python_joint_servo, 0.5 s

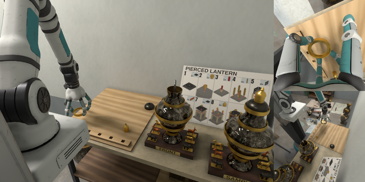R joints -27 33 121 1 26 102, 451 198 79, -1 0 -100, 24 -97 0, 67, tips 0 -41 147, 94 -31 143, 24 34 146, -24 34 147, -91 -29 145. Torso joints 760. Base. Camera -187 -435 641, 80 36 -48, 38 -92 -5
arm.servo_j([-0.465, 0.584, 2.112, 0.009, 0.448, 1.783])
arm.gripper.move(0.067)
arm.move_thumb(0.000, -0.041, 0.147)
arm.move_index(0.094, -0.031, 0.143)
arm.move_middle(0.024, 0.034, 0.146)
arm.move_ring(-0.024, 0.034, 0.147)
arm.move_little(-0.091, -0.029, 0.145)
torso.move(0.760)
base.move(0.000, 0.000, 0.000)

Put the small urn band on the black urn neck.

arm.servo_j([-0.190, 0.342, 2.240, 0.003, 0.565, 1.514])
arm.gripper.move(0.052)
arm.move_thumb(0.000, -0.034, 0.145)
arm.move_index(0.094, -0.030, 0.144)
arm.move_middle(0.021, 0.028, 0.145)
arm.move_ring(-0.021, 0.028, 0.145)
arm.move_little(-0.090, -0.029, 0.145)
